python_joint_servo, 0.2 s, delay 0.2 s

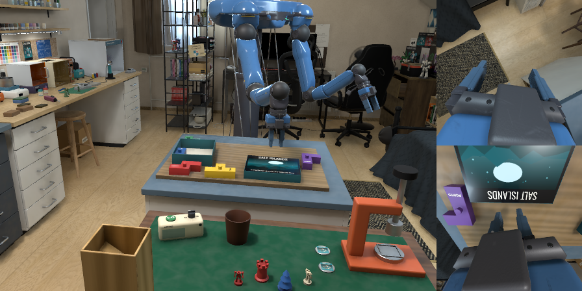R joints 26 38 71 0 -109 8, 588 -459 106, 0 0 -100, -56 -83 0, 32. L joints 10 11 117 0 -99 0, 563 303 152, 49 9 -87, 18 -98 0, 94. Torso joints 660. Base. Camera 1590 -1523 592, -75 57 -33, 60 80 2
right.servo_j([0.448, 0.659, 1.245, 0.001, -1.906, 0.143])
right.gripper.move(0.032)
left.servo_j([0.179, 0.199, 2.045, 0.000, -1.720, 0.005])
left.gripper.move(0.094)
torso.move(0.660)
base.move(0.000, 0.000, 0.000)

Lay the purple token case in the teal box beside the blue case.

right.servo_j([0.284, 0.767, 1.053, 0.002, -1.819, -0.111])
left.servo_j([0.179, 0.199, 2.046, 0.001, -1.721, 0.005])
